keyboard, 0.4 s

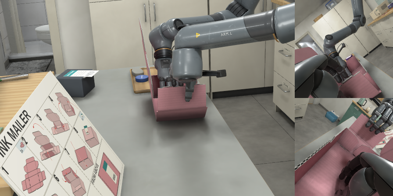R 47 522 1396, -2 100 -1, 7 0 -100, 23, tips 17 27 124, 25 67 125, 6 66 125, -14 66 121. L 83 425 1200, -2 89 45, 5 45 -89, 43, tips 17 -16 123, 26 -76 125, 6 -76 124, -15 -76 121. Base. Camera 1321, -2 35 94, 100 7 0

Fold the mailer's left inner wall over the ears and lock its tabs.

R> x2 thumb 1 0 -1 index 0 -1 -1 L> a3 r24 w52 i6 j1 x1 thumb 0 -1 1
